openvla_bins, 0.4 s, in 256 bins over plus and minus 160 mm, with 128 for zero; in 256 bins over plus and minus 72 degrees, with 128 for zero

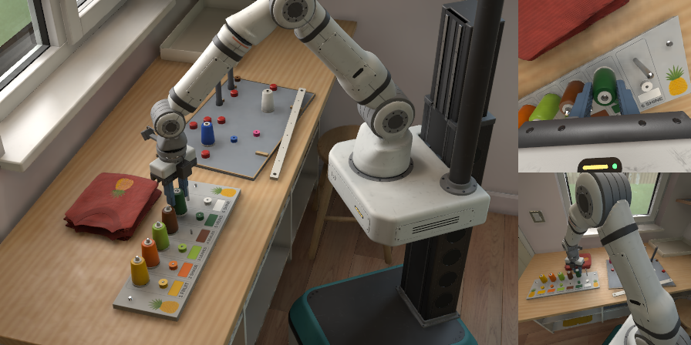R -199 57 1771, 2 80 60, 63 -48 61, 33. Base. Camera 1176, -2 -80 -60

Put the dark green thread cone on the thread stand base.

128 134 132 128 128 128 63 128 128 128
